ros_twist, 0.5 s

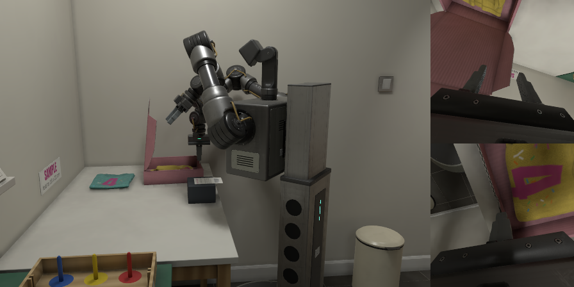R 512 -137 76, 0 0 -100, 74 67 0, 0. L 507 77 299, 47 50 -73, -76 65 -4, 63. Base. Camera -615 1251 534, 58 -79 -21, -80 -59 0

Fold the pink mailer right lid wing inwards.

right_twist: {linear: {x: 0.000, y: 0.000, z: 0.000}, angular: {x: 0.00, y: 0.00, z: 0.00}}
right_gripper: {position: 0.000}
left_twist: {linear: {x: -0.052, y: 0.023, z: 0.031}, angular: {x: -0.24, y: 0.21, z: -0.23}}
left_gripper: {position: 0.063}
cmd_vel: {linear: {x: 0.000, y: 0.000}, angular: {z: 0.000}}
